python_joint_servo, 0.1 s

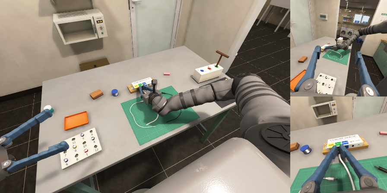R joints 59 56 -99 109 -3 -69 -51, 630 -295 43, 94 -4 -34, -5 -100 0, 8. L joints -4 32 8 136 -97 76 -68, 380 115 273, 26 -96 -7, -97 -26 -3, 124. Camera 89 -36 623, 60 -31 -74, -46 -89 0
right.servo_j([1.024, 0.977, -1.736, 1.894, -0.060, -1.201, -0.899])
right.gripper.move(0.008)
left.servo_j([-0.063, 0.565, 0.139, 2.366, -1.685, 1.320, -1.180])
left.gripper.move(0.124)

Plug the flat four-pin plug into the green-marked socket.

right.servo_j([1.026, 0.969, -1.737, 1.871, -0.085, -1.179, -0.894])
right.gripper.move(0.005)
left.servo_j([-0.062, 0.565, 0.138, 2.364, -1.685, 1.320, -1.181])
